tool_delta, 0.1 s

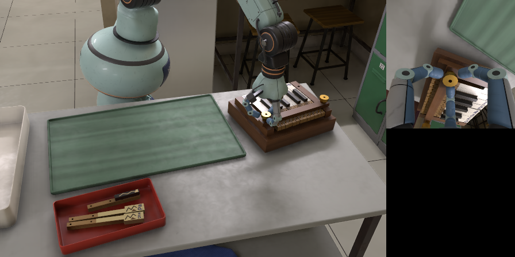R 219 727 955, 0 100 0, -31 0 95, 31, tips 0 -24 133, 21 12 133, -20 11 133. Base. Camera 818, 1 63 78, 100 -1 0

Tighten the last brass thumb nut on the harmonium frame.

R500500500500500489501t500500500i500500500m501500500 B500500500
